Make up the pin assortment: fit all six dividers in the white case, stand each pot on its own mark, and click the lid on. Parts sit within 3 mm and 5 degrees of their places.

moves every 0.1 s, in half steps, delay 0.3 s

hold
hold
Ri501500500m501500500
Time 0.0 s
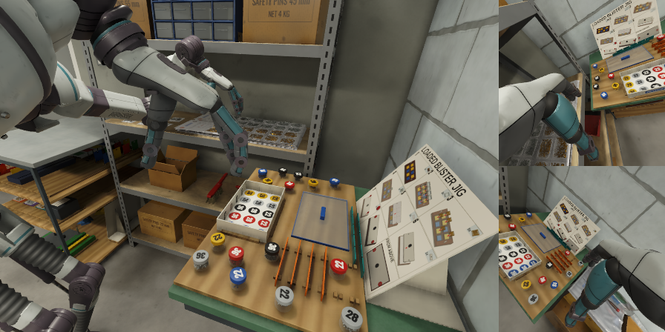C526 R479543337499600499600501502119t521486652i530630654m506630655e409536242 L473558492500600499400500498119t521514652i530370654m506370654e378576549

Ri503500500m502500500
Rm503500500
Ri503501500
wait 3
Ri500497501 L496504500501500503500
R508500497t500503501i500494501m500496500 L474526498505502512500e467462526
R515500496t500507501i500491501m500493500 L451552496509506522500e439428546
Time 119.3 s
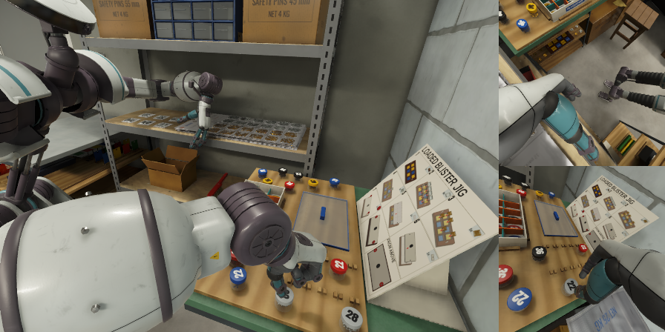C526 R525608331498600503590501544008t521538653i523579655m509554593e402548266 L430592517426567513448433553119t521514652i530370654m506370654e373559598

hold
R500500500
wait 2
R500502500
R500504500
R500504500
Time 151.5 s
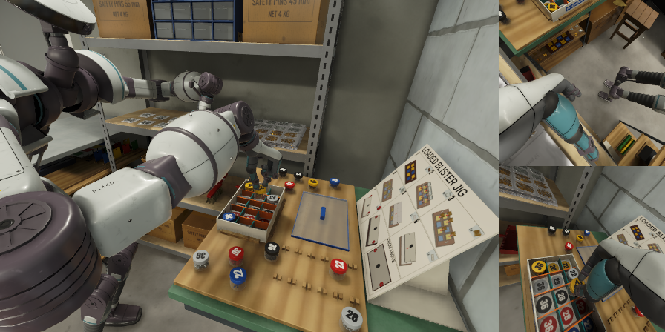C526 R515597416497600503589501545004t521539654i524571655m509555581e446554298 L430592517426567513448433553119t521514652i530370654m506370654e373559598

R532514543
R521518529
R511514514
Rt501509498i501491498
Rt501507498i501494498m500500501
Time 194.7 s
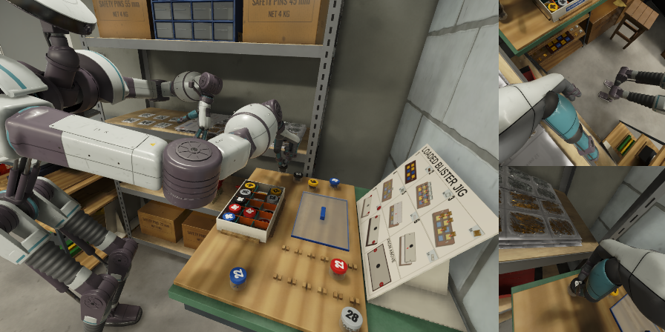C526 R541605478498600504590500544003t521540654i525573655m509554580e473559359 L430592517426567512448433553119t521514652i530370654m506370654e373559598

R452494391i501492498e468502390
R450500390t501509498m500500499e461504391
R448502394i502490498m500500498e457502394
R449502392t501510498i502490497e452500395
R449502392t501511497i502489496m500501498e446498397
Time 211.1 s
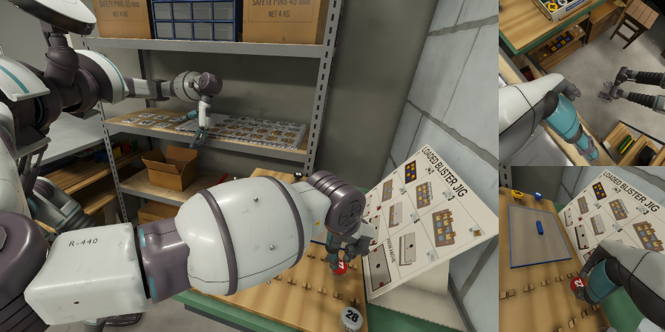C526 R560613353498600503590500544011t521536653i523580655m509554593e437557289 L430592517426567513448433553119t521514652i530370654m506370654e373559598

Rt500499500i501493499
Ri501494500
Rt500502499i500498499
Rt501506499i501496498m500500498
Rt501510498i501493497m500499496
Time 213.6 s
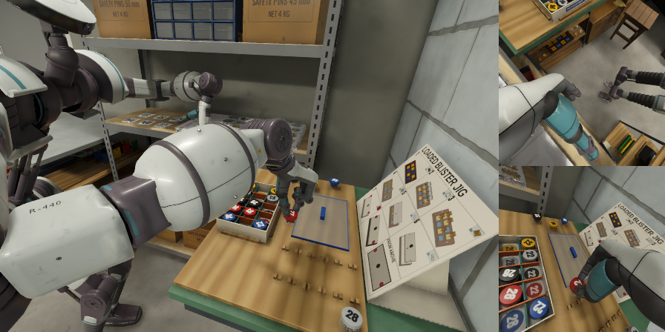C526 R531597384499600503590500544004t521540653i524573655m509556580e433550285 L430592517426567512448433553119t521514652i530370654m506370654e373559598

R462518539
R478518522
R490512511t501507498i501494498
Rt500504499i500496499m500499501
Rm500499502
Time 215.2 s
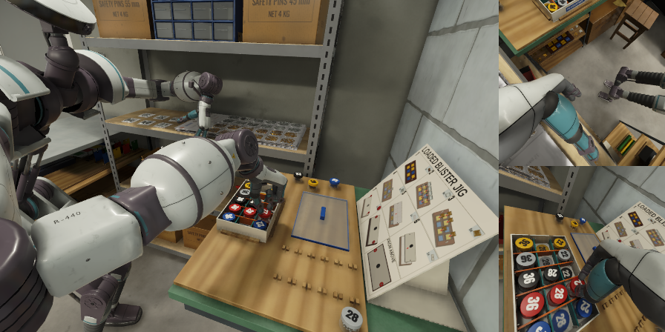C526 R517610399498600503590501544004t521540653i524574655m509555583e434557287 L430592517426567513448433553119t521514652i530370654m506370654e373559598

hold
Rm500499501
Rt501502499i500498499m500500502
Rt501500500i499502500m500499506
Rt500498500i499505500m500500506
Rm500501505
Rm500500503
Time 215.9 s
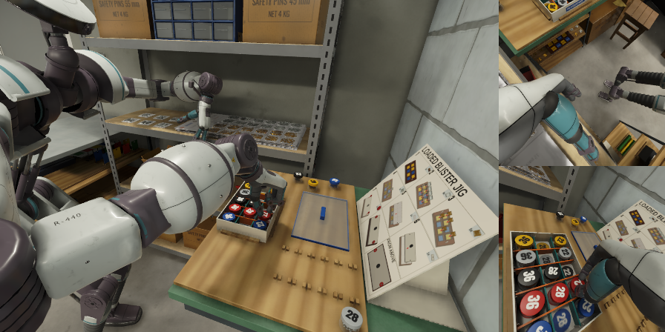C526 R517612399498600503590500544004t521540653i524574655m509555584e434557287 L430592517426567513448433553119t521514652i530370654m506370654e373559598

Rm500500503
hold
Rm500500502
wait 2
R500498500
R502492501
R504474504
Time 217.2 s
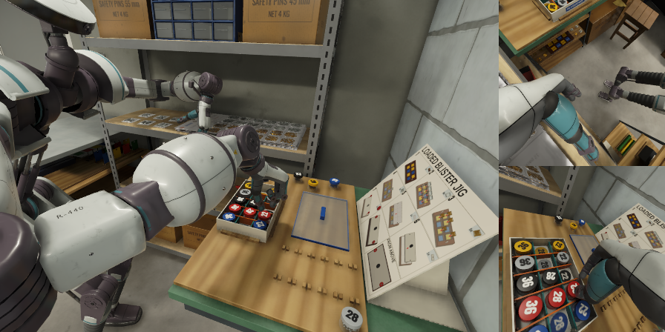C526 R518606400498600503590500544008t521538653i523578655m509554593e435556288 L430592517426567513448433553119t521514652i530370654m506370654e373559598

R588502584e570504593
R588500584e564502595
R586500583e559500597
R589500582e555500601
R587500581e549502603
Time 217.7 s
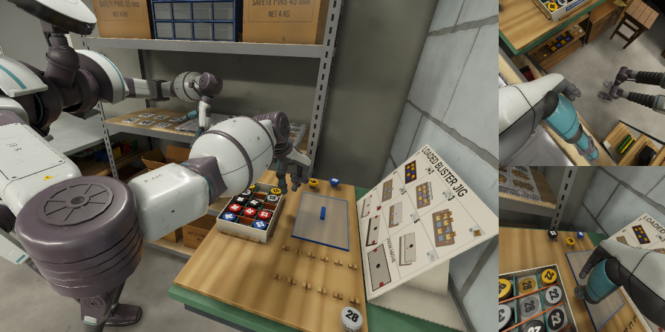C526 R539603419497600503590501544008t521538653i523578655m509554593e453555307 L430592517426567513448433553119t521514652i530370654m506370654e373559598

R585500580e544498605
R576502572e537496597
R565500562e529494586
R552500548
R541500538
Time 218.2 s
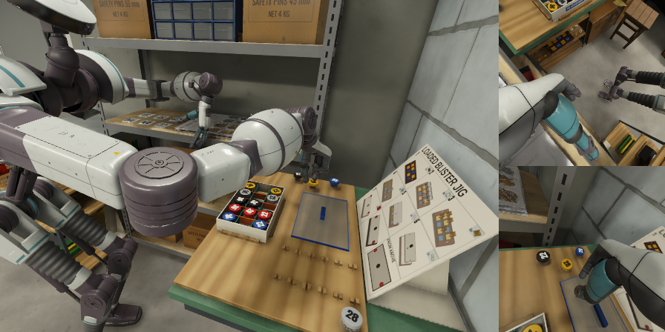C526 R561603439497600503590502544008t521538653i523578655m509554593e467554333 L430592517426567513448433553119t521514652i530370654m506370654e373559598

R523500521
R508502506
R501500498
hold
hold
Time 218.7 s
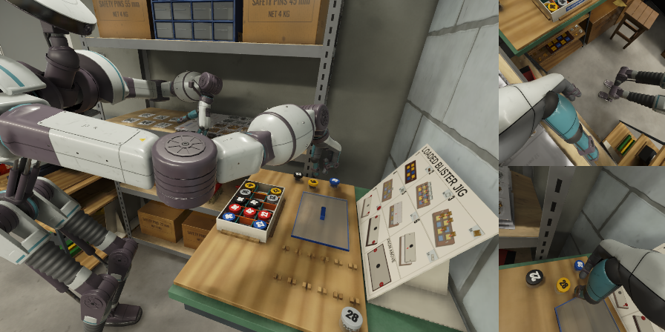C526 R572603449497600503590501544008t521538653i523578655m509554593e473553350 L430592518426567513448433553119t521514652i530370654m506370654e373559598

R492514516t500498500i500502500
R486528529
R482540536t500498500
R487540530
R491536518
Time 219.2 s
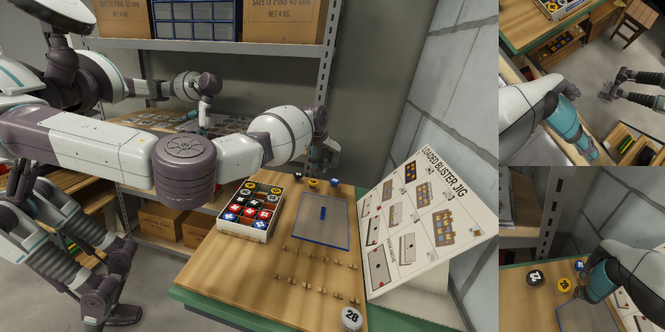C526 R571604450498600504590500544009t521537653i523579655m509554593e472554350 L430592517426567513448433553119t521514652i530370654m506370654e373559598

R497530505e498510504
R498518499e497502496
hold
hold
hold
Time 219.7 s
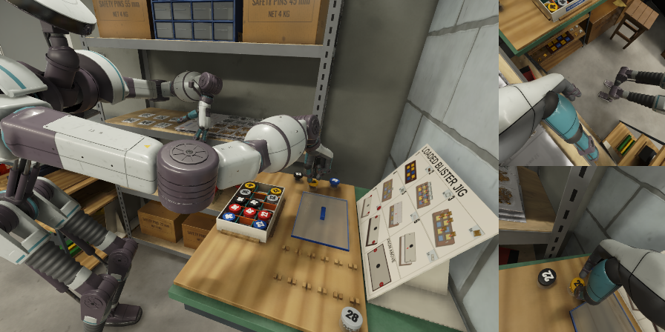C526 R568613455498600503590500544011t521536653i523580655m509555593e472558354 L430592517426567513448433553119t521514652i530370654m506370654e373559598

hold
Rt500503500i500496500
Rt500505500i500494500
hold
Rt500504500i501493500
Rt500499500i501494500
Ri501494500
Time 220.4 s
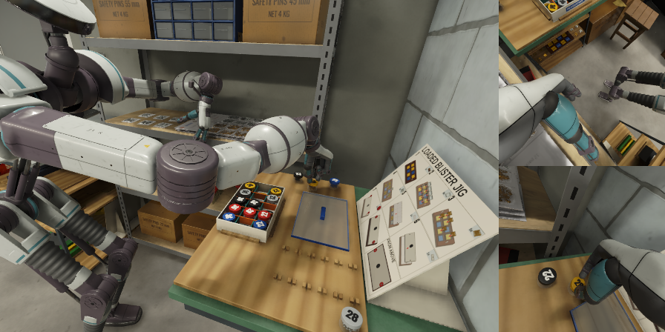C526 R568613455498600504590500544008t521538653i523578655m509554593e472558353 L430592517426567513448433553119t521514652i530370654m506370654e373559598

Rt500502500i500497499
Rt501507499i501495498m500500498
Rt501511498i501492497m500499496
Ri502490497
R502502501t501511497m500500496
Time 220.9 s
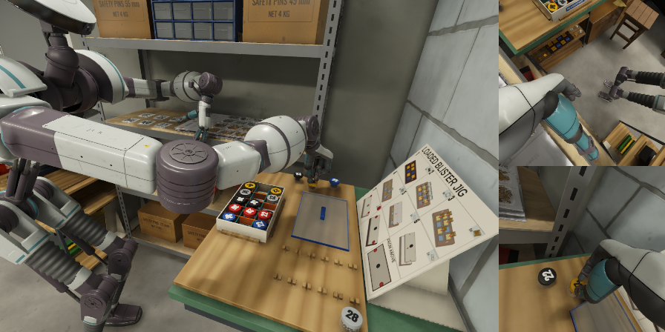C526 R568613455498600504590500544004t521538654i524571655m509554593e472558353 L430592517426567513448433553119t521514652i530370654m506370654e373559598

Rm500500496
Rm500500496
hold
R500494500m500500496
R500478500
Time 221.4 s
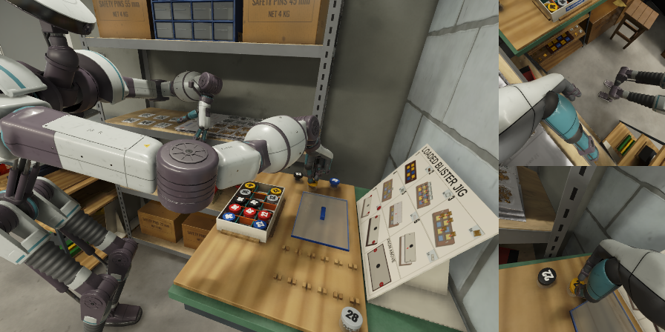C526 R568613455498600503590500544003t521539654i525572655m509554587e472558353 L430592517426567513448433553119t521514652i530370654m506370654e373559598

R496454498t501509497i501491497m500500496
R490430497t501506498i500494498m500501497
R470428489t501505498i500495498m500501499
R436442479m500501501e490474439
R411468469t501506499m500500502e482486420
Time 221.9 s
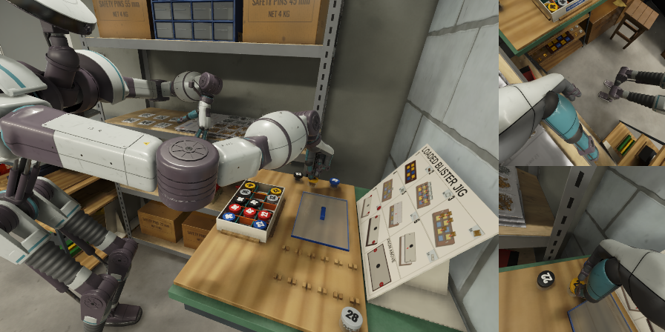C526 R568608455498600504590500544003t521539653i524572655m509554581e473556353 L430592517426567512448433553119t521514652i530370654m506370654e373559598

R398486462t501507499i501494498e476496414
R396496462t501508499i501493498m500500499e471506419
R395502463t501509498i501492498e470508422
R398504467t501510497i501491497m500501498e470504429
R402504467t502511497i502490497m500501498e471502437
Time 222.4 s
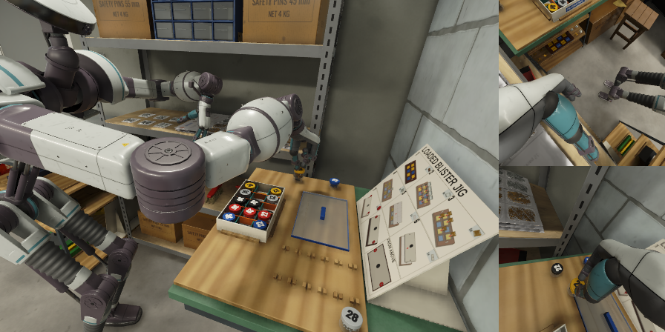C526 R549597449499600504590499544004t521539654i524572655m509555582e469552338 L430592517426567512448433553119t521514652i530370654m506370654e372559598

R411506469e472504444
R422508472e476506454
R439514479m500500499e481508466
R456518485e486508475
R473518491
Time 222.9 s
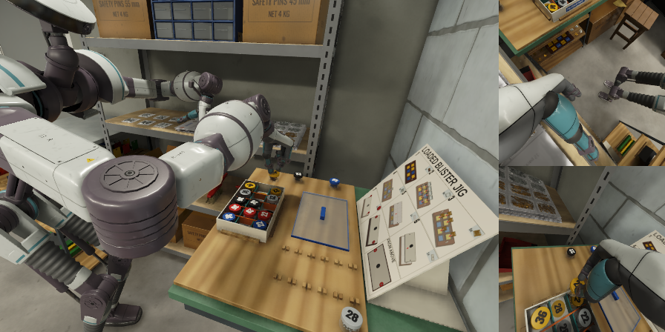C526 R525597441499600504590499544004t521539654i525572655m509556579e462553321 L430592517426567512448433553119t521514652i530370654m506370654e372558598

R487510498t501508498i501493498
Rt501505499i500495499m500499501
Rm500499503
Ri500495498m500499504
R502504501
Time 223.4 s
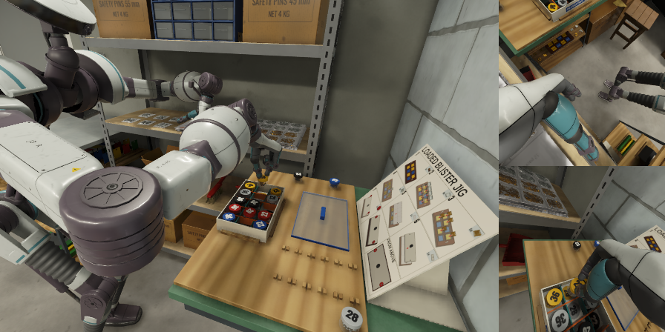C526 R517600438498600504590500544004t521539653i525572655m509556579e458555315 L430592517426567512448433553119t521514652i530370654m506370654e373559598

R502518501
R502536501
R502546501
R503544499
R501536498
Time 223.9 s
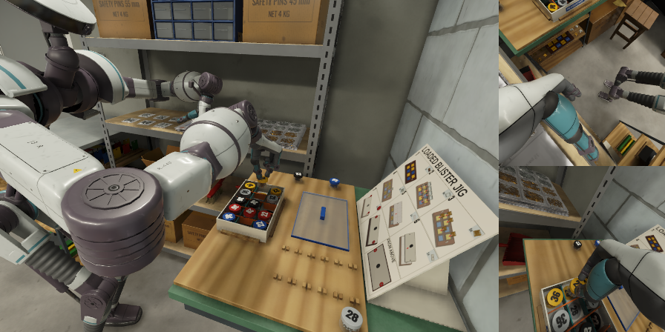C526 R517603439498600503590500544004t521539654i524572655m509555583e458556315 L430592517426567513448433553119t521514652i530370654m506370654e373559598

R500524500e498504499
R500512500e497502496
R500504500e499500497
hold
hold
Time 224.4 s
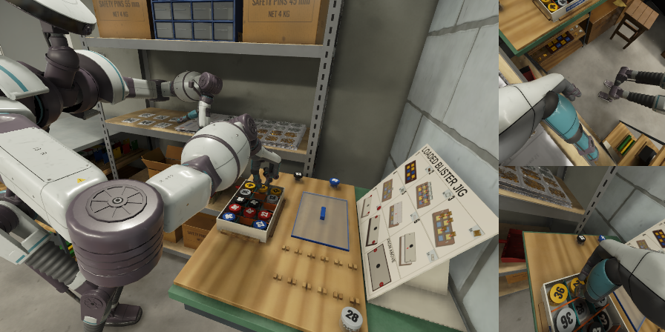C526 R517612439498600504590500544004t521539654i524572655m509555583e457561316 L430592517426567513448433553119t521514652i530370654m506370654e373559598

hold
Ri501496499m500500502
Rt500502499i500500499m500499504
Rt500500499i499505500m500498506
Rt500498500i499506500m500498506
Rt500498500i499506500
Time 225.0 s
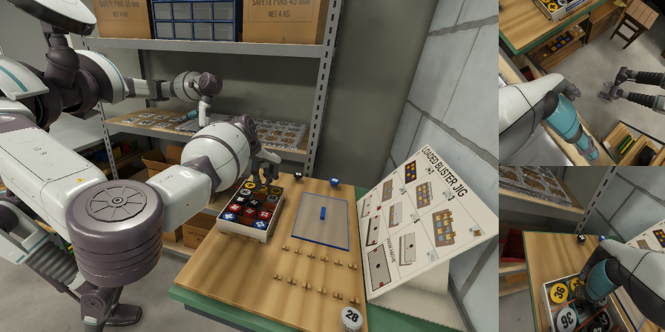C526 R517612438498600504590500544004t521539654i524572655m509555583e457561315 L430592517426567513448433553119t521514652i530370654m506370654e373559598

Ri500503500m500500503
Ri500501500m500501502
hold
Rm500501502
hold
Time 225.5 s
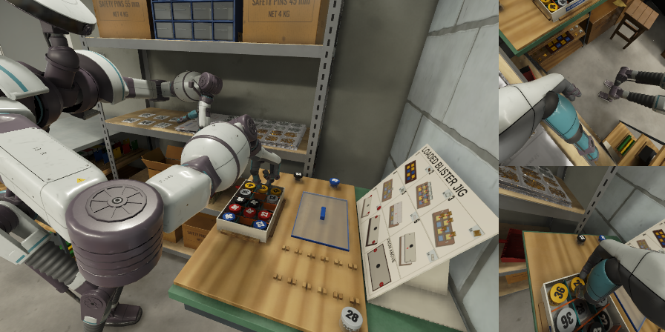C526 R517612438498600504590500544007t521538653i523579655m509553591e457561315 L430592517426567513448433553119t521514652i530370654m506370654e373559598

R500498500
R500496500
R502484501
R506464505
R527454518
R559460538e531474549
R585476554e539480571
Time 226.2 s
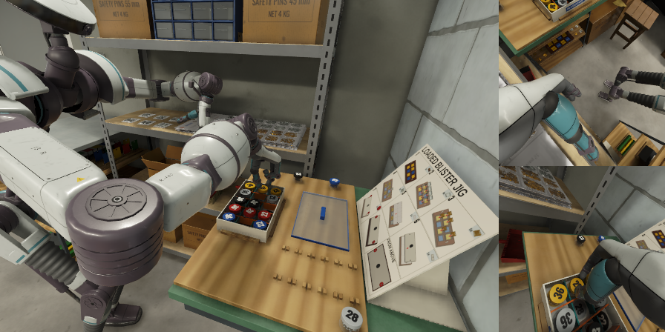C526 R518610438498600504590500544008t521538653i523579655m509554593e457560315 L430592517426567513448433553119t521514652i530370654m506370654e373559598

R598488563e539490582
R600500563e537496588
R598502563e533498590
R592500557e529494586
R581500552e522498578
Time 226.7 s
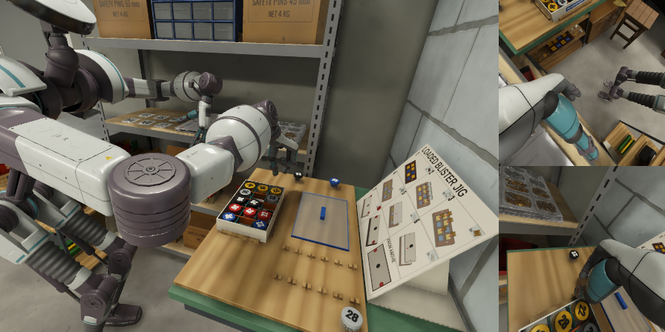C526 R535603449497600503590501545008t521538653i523579655m509554593e465555328 L430592517426567513448433553119t521514652i530370654m506370654e373559598

R568500543e516496566
R555500534e513496555
R537502521
R518502509
hold
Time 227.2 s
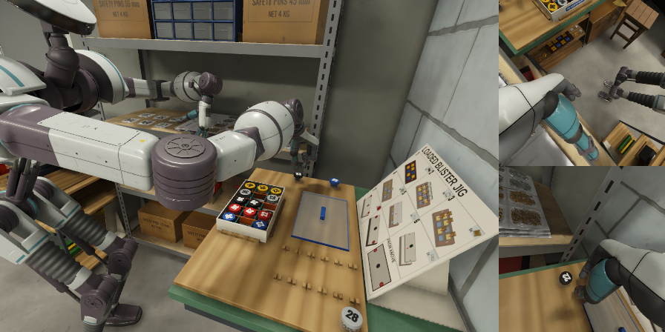C526 R556603462497600503590501544008t521538653i523579655m509554593e472554350 L430592517426567513448433553119t521514652i530370654m506370654e373559598

hold
hold
R492514516t500498500i499502500
R485528530
R482542536i500501500
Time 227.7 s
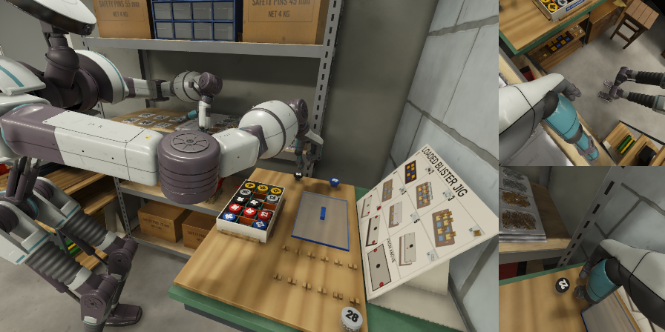C526 R559603464498600503590500544008t521538653i523579655m509554593e473554355 L430592517427567513448433553119t521514652i530370654m506370654e373559598

R487540527
R491536518
R495530506
R500518500
hold
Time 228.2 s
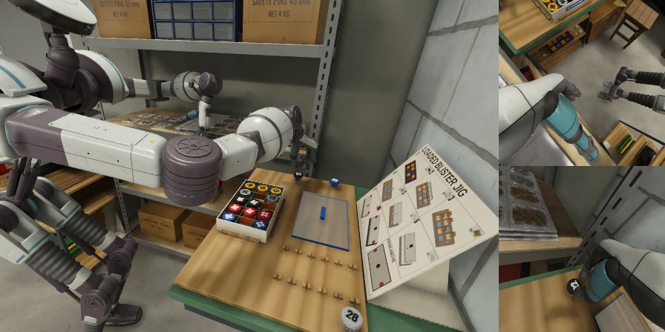C526 R556610470498600503590500544011t521536653i523580655m509554593e473557358 L430592518426567513448433553119t521514652i530370654m506370654e373559598

R500500500
hold
hold
Rt500504500i500497500
Rt500505500i500495500
hold
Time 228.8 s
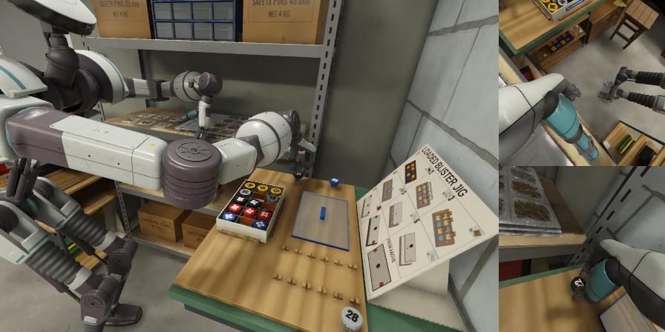C526 R556614471498600504590500544011t521536653i523580655m509554593e473560359 L430592517426567513448433553119t521514652i530370654m506370654e373559598

Rt501505500i501494500
Rt500504500i501494500
Rt500501500i501495500
Rt500502499i500497499
Rt501506498i501494498m500500497
Rt501510497i501491496m500499496
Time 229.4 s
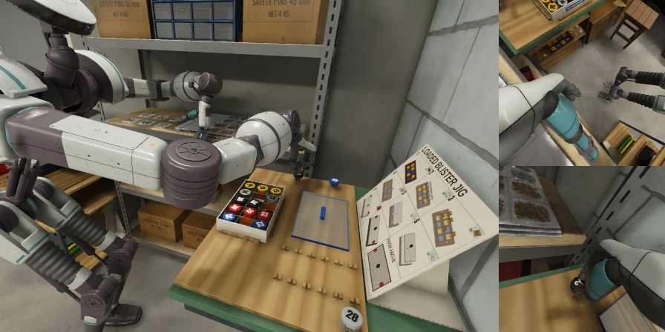C526 R556613471498600504590500544003t521541654i524574656m509554593e473560359 L430592517426567513448433553119t521514652i530370654m506370654e373559598

hold
Rm500500496
Rm500500496
Rm500500496
Rm500500496
R500494500e501490498
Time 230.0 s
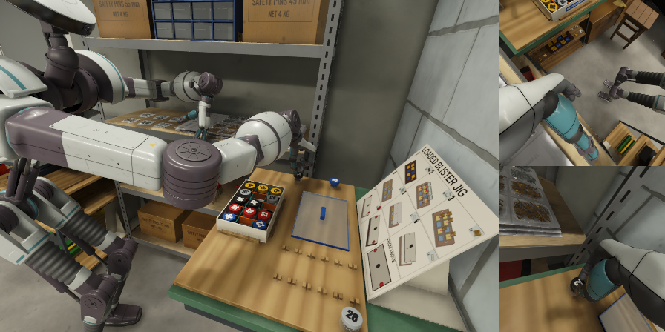C526 R556613471498600504590500544003t521540653i524574655m509553589e473560359 L430592517426567513448433553119t521514652i530370654m506370654e373559598

R500478500m500500496e502482496
R497452496t501508498i501491498m500500496e504472493
R494428490t501506499i501494499m500501497e502468483
R481426466t501505499i501495499m500502499e498466459
R463444435m500501502e489476423
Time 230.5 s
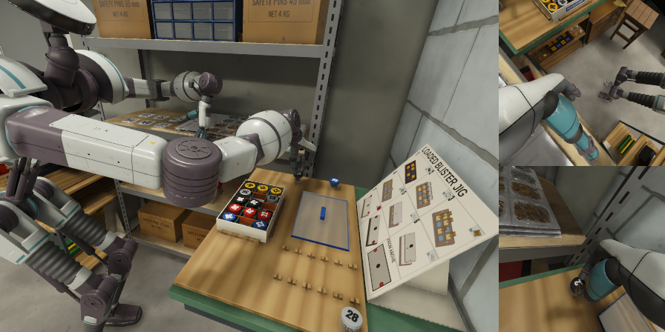C526 R556612471498600503590500544003t521540653i524574655m509554583e473558359 L430592517426567513448433553119t521514652i530370654m506370654e373559598

R450472408e478490395
R445490399t501506498i501494498e470500389
R444498398t501507498i501493498m500500499e463504390
R444500398t501508498i501492498e458504392
R442502397t501509497i501491497m500501497e454502394
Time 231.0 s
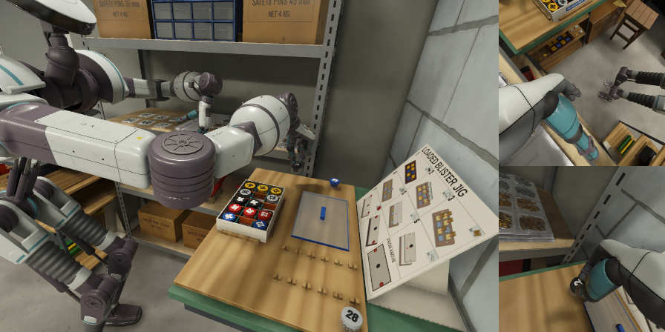C526 R549598460499600504590500544004t521540654i524574655m509555582e471552345 L430592518426567512448433553119t521514652i530370654m506370654e372559598

R442502397t501510497i501490497e449500396
R443502400e446498402
R447502404e444498407
R451506411e444500416
R458508423e448498429
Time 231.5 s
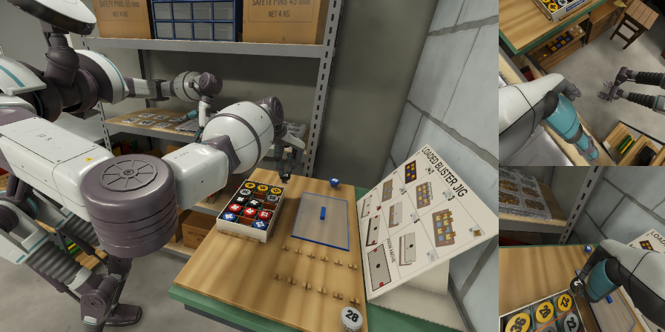C526 R535597435499600504590499544004t521540653i524574655m509556580e460553318 L430592517426567512448433553119t521514652i530370654m506370654e372559599

R465512440
R475518456
R487518473t500507498i501493498
R495510488t500505499i500496499m500500501
Ri501496499m500499502
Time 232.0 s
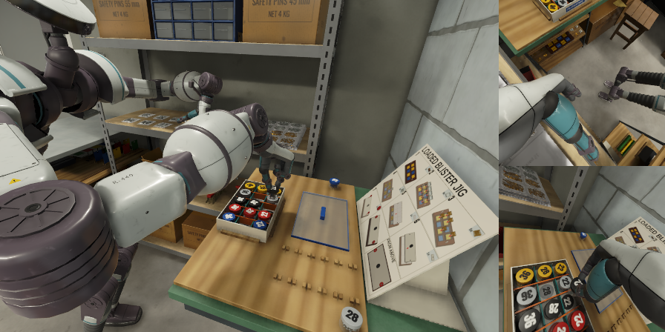C526 R523598414499600504590499544004t521540653i524574655m509556579e447552299 L430591517427567512448433553119t521514652i530370654m506370654e372559598

Rm500499503
Rm500499503
R500502500
R502518501
R501536503
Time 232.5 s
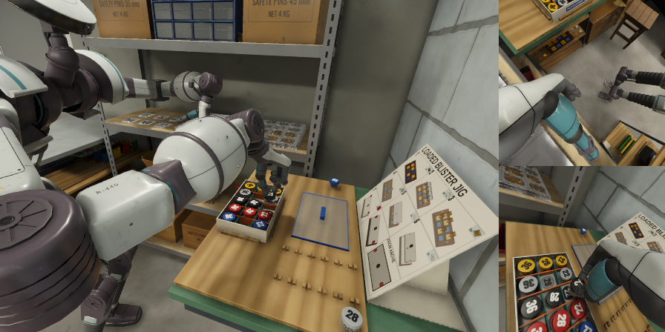C526 R521601411498600504590500544004t521540653i524574655m509555581e444553296 L430592517426567512448433553119t521514652i530370654m506370654e373559598

R501548503
R500544500
R501534498
R499524497
R500512500
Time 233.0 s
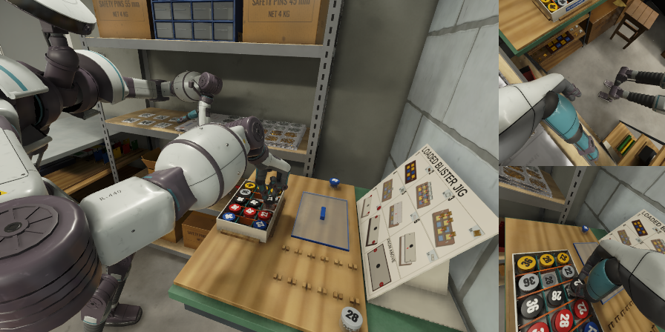C526 R521606411498600504590500544003t521540653i524574655m509555583e444556296 L430592517426567513448433553119t521514652i530370654m506370654e373559598

hold
hold
hold
Rt500504499i500496499m500500502
R500502500t501501499i500499499
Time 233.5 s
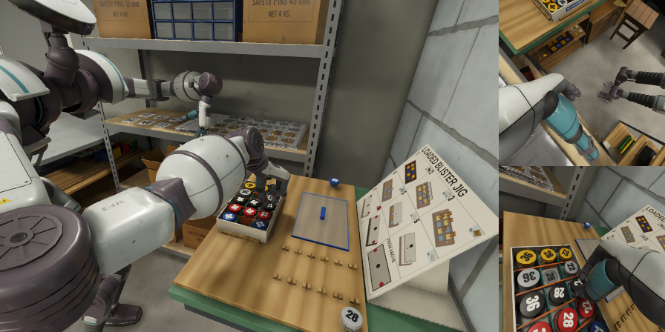C526 R521612411498600504590500544003t521540653i524574655m509555583e443559296 L430592517426567513448433553119t521514652i530370654m506370654e373559598

Rt500498500i499503500m500497505
Rt500497500i499504500m500497506
Ri499504500
Ri500503500m499500503
Rm499501502
hold
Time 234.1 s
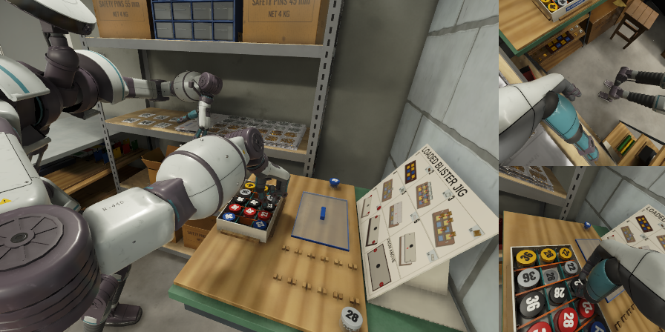C526 R521612411498600504590500544004t521539653i524576655m509552588e443559296 L430592517426567513448433553119t521514652i530370654m506370654e373559598

Rm500502501
Ri500499500m500502501
hold
Rm500501501
R500498500
R500494500
R502482501e503486499
R507464504e509478504
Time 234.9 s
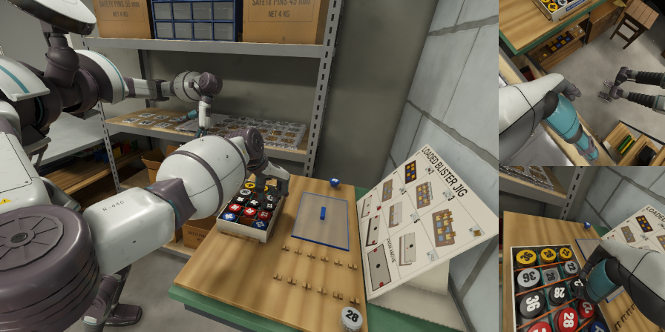C526 R521612411498600504590500544008t521538653i524578655m508554592e443559296 L430592517426567513448433553119t521514652i530370654m506370654e373559598

R528454516e523476521
R558460536e542484546
R586474552e555490568
R599488561e560496581
R603498563e560498590
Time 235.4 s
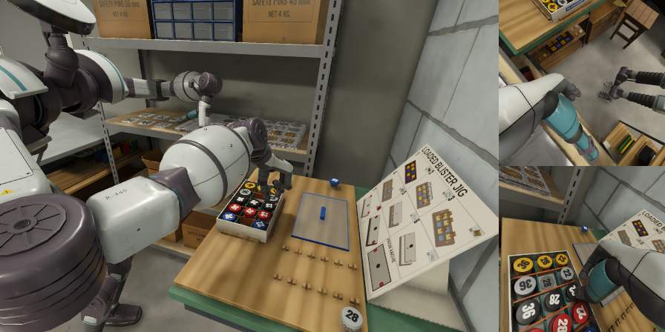C526 R524605413498600504590500544008t521538653i524578655m508555593e445556297 L430592517427567513448433553119t521514652i530370654m506370654e373559598

R603500563e555500592
R602500560e551498595
R601500562e546498597
R603502563e544498605
R605500563e539492609
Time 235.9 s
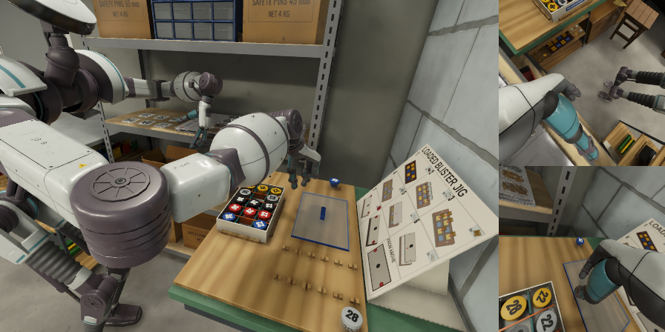C526 R549603427497600503590501544008t521538653i524578655m508555593e460554318 L430592517426567513448433553119t521514652i530370654m506370654e373559598

R603500563
R600500559
R593502555
R583500548
R569500541
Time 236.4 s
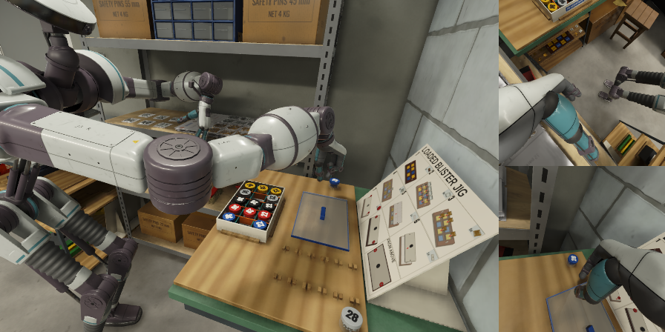C526 R575603442496600503590502545008t521538653i524578655m508555593e471552345 L430592517426567513448433553119t521514652i530370654m506370654e373559598

R555500532
R538500523
hold
R506502501
R502502496
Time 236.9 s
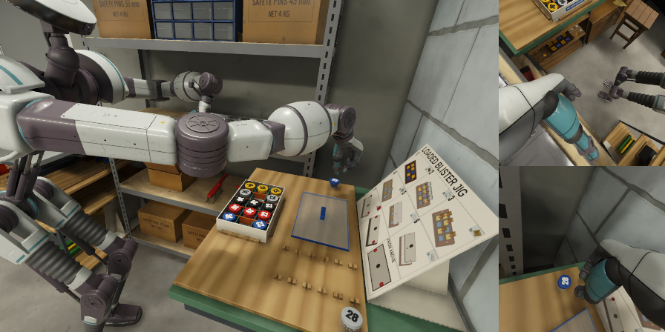C526 R593603452497600504590501544008t521538653i524578655m508555593e476550375 L430592517426567513448433553119t521514652i530370654m506370654e373559598

hold
R498502504t500499500i499502500
R492514516t500498500
R486528529
R484538532i500501500e497516510
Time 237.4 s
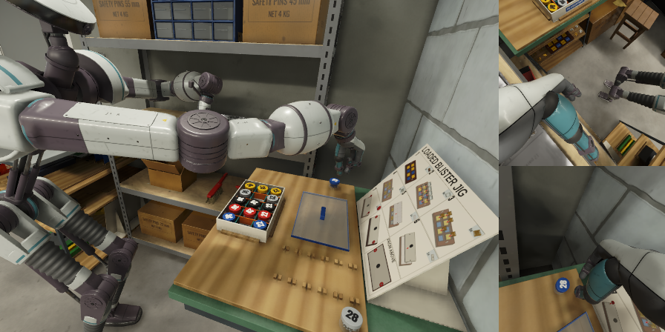C526 R595603453498600503590500544008t521538653i524578655m508555593e476549380 L430592517426567513448433553119t521514652i530370654m506370654e373559598

R486540529e496514507
R492536516
R496530507
R500516500
hold
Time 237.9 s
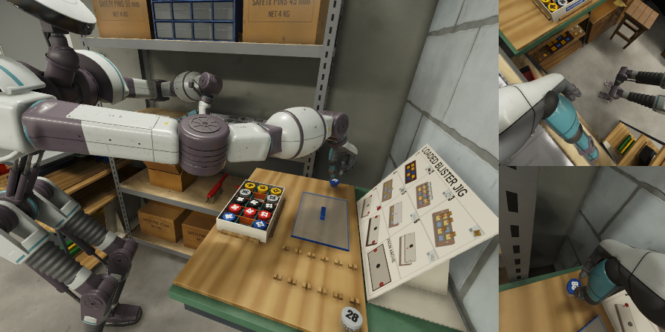C526 R592611459498600503590500544011t521536653i523580655m508555593e475552381 L430592517426567513448433553119t521514652i530370654m506370654e373559598

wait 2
Rt500502500i500498500
Rt501505500i501494500
hold
R500502500t500505500i500494500
Rt500501500i500494500
